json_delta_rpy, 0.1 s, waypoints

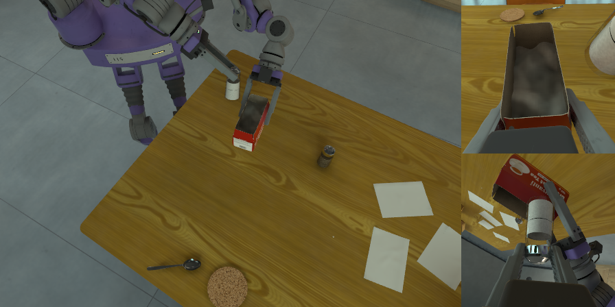R 386 261 995, 40 65 -65, -92 22 -34, 32. L 444 308 860, 66 -45 -60, -56 -83 0, 65. Camera 942 143 1608, -47 9 -88, 22 98 -2

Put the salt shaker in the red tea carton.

{"right": {"position": {"x": 23.9, "y": 23.3, "z": 13.1}, "rotation": {"roll": 6.1, "pitch": 10.6, "yaw": -11.6}, "grip": 0.33}, "left": {"position": {"x": -0.2, "y": -0.1, "z": 0.5}, "rotation": {"roll": -0.1, "pitch": -0.1, "yaw": 0.0}, "grip": 0.73}}
